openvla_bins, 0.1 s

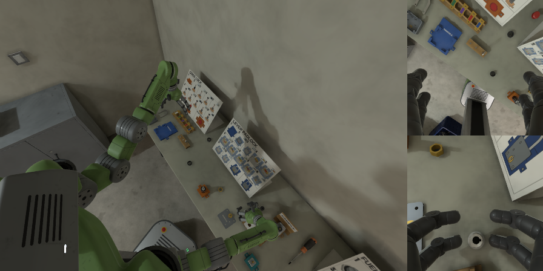R 246 435 1134, -25 -5 97, 91 -34 22, 35, tips 18 -25 130, 18 26 130, -18 25 131, -18 -25 131. L -160 -159 1065, 0 53 84, 95 26 -17, 126, tips 18 74 147, 18 -74 147, -18 -74 147, -18 74 147. Base. Camera 1213, -1 -54 -84

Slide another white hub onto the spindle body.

128 129 130 128 128 128 52 128 128 128 128 128 128 128 128 128 128 128 128 128 128 128 128 128 128 255 128 128 128 128 128 128 128 128 128 128 128 128 128 128 128
